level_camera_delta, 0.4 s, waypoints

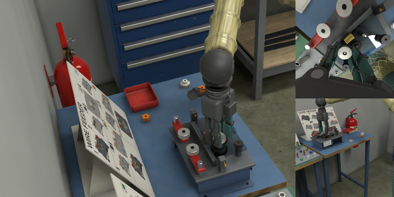R 104 871 938, 0 100 0, 68 0 73, 36. Camera 1009, -7 61 79, 99 11 0

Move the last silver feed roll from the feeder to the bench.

R486459520500494500487
